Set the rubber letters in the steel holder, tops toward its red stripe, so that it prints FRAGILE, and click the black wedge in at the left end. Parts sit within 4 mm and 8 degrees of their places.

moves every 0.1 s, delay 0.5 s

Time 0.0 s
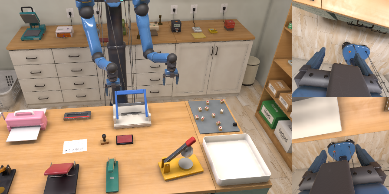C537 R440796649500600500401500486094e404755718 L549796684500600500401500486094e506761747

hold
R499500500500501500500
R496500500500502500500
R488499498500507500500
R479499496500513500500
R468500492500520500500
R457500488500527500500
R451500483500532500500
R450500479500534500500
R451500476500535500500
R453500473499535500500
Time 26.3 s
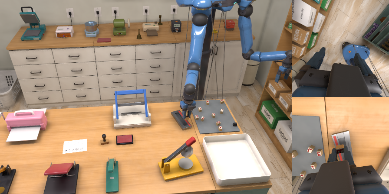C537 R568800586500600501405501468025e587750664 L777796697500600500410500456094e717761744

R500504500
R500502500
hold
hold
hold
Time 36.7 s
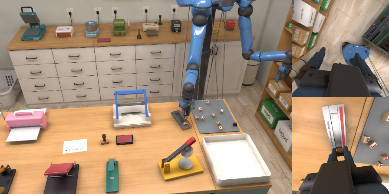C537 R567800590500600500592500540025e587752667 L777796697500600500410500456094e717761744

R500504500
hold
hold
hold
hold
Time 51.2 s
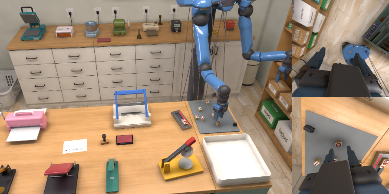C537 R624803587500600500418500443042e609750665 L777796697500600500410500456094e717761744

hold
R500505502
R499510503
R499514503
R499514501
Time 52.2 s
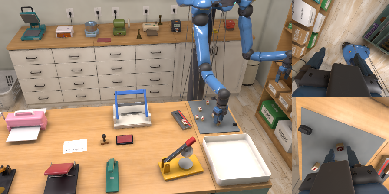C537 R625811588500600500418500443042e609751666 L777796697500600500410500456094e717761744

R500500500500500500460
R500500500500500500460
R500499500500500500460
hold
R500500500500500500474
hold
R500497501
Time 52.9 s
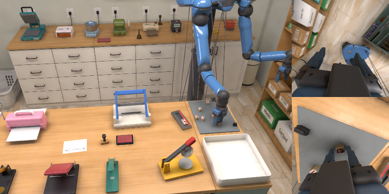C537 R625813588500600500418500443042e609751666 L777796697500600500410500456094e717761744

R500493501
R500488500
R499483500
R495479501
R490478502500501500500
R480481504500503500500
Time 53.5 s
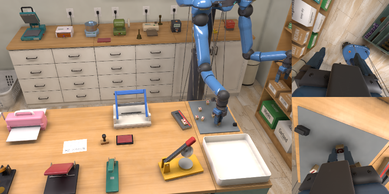C537 R625813588500600500418500443025e609751666 L777796697500600500410500456094e717761744

R468486506500504500500
R457492507501505500500
R448497508501506500500
R444500509500506500500
R443500510500506501500
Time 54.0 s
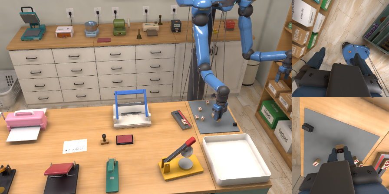C537 R623803588500600500418500443025e608751667 L777796697500600500410500456094e717761744

R444499510500506501500
R444500510500507501500
R448500509500506501500
R454500508500505500500
R463500506500504500500
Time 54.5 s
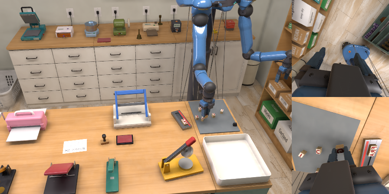C537 R599800592501600500413501451025e599754671 L777796697500600500410500456094e717761744

R475501504500503501500
R486504502
R495507501
R499507501
R500508501
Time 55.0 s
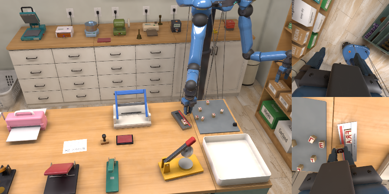C537 R570800597501600500408501462025e589755674 L777796697500600500410500456094e717761744

R500508500
R500506500
hold
hold
R501500500
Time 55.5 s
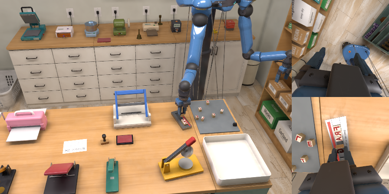C537 R562802599500600500407500464025e586755674 L777796697500600500410500456094e717761744

hold
R500500500
hold
R500499499501501500500
R501499498502501500500
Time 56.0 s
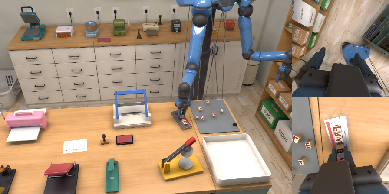C537 R562805599500600500407500464025e587755674 L777796697500600500410500456094e717761744

R501500498503500501500
R501501498503499501500
R501501499502500501500
R500501499
R500502500
hold
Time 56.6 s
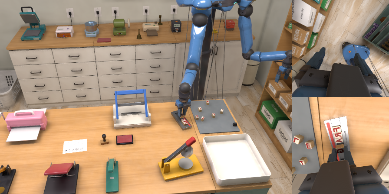C537 R563805598500600502406500465025e586755673 L777796697500600500410500456094e717761744

R500502501
hold
hold
hold
R499503500
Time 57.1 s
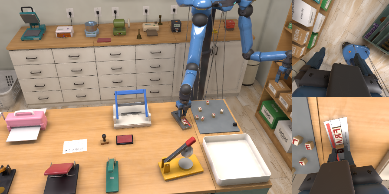C537 R563806597498600504406500465025e587754671 L777796697500600500410500456094e717761744

R499507501
R499509501
R500509500
R500508500
R500507500
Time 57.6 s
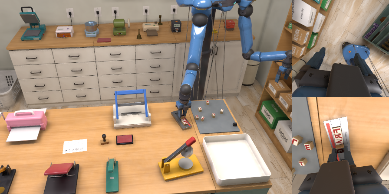C537 R563806597498600504406500465025e587754672 L777796697500600500410500456094e717761744

R500507500
R500506500
R501505498
R501506497
R501506496
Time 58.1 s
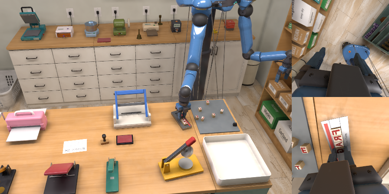C537 R563811598498600504406500465025e587754672 L777796697500600500410500456094e717761744

R501506497
hold
hold
R501502498
R501498499
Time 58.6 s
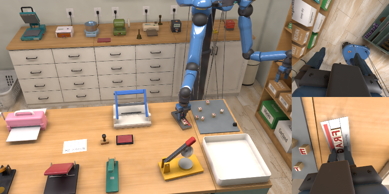C537 R563812597498600504406500465025e586753671 L777796698500600500410500456094e717761744

R500491500
R500485501
R500485501
R500489501
R500494501
hold
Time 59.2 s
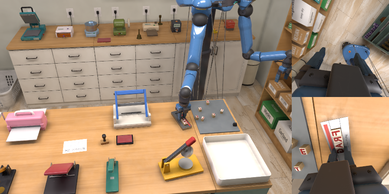C537 R563812597498600504406500465025e587754671 L777796697500600500410500456094e717761744

hold
hold
hold
hold
R499503501
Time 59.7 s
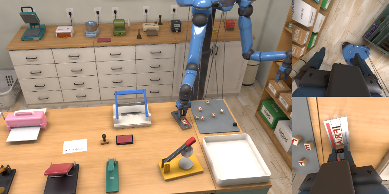C537 R563806598498600504406500465025e587754672 L777796697500600500410500456094e717761744

R499508501
R499510501
R499509501
R500508500
R500507500
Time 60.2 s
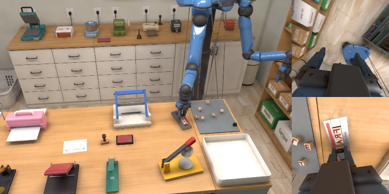C537 R563806598498600504406500465025e587754672 L777796697500600500410500456094e717761744

R500506500
R500506500
R501505497
R502506495
R502506495
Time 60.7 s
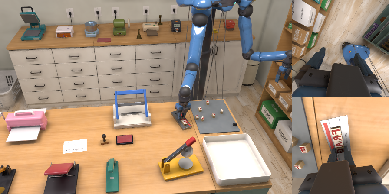C537 R563811598499600504406500465025e586754672 L777796697500600500410500456094e717761744

hold
hold
R501502498
R500498499
R500491500
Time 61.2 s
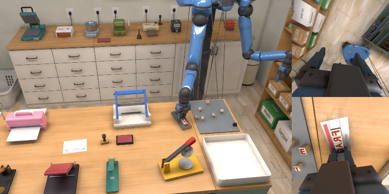C537 R563812597498600504406500465025e586753671 L777796698500600500410500456094e717761744

R500485501
R499485502
R499489502
R500494502
hold
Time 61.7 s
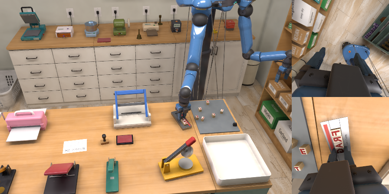C537 R563811597498600505406500465025e586754671 L777796697500600500410500456094e717761744

hold
R500504501
R500508502
R500509502
R500509502
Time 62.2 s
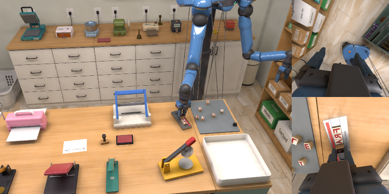C537 R563806598498600504406500465025e586754672 L777796697500600500410500456094e717761744

R500509501
R500508500
R500508500
R501506499
R502505496
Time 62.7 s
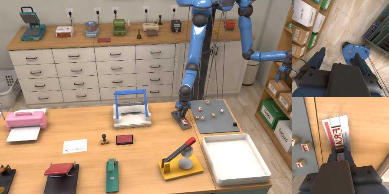C537 R563809599498600504406500465025e587754672 L777796697500600500410500456094e717761744

R503506493
R503506494
hold
hold
hold
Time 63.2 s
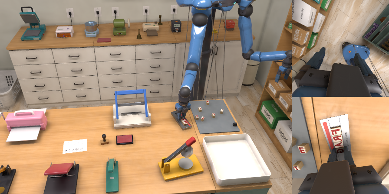C537 R563812598498600504406500465025e587754673 L777796697500600500410500456094e717761744

R501502499
R500498500
R500491501
R499485503
R499485504
R499489504
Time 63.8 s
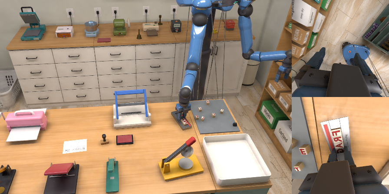C537 R563812597498600504406500465025e586753671 L777796697500600500410500456094e717761744

R499494502
hold
hold
hold
R500503500499500500500
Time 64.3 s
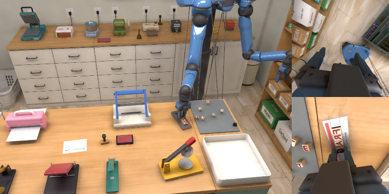C537 R563808598498600504406500465025e587754672 L777796697500600500410500456094e717761744

R500506499498500499500
R500506499497500499500
R500505500
R500506500
R500507500
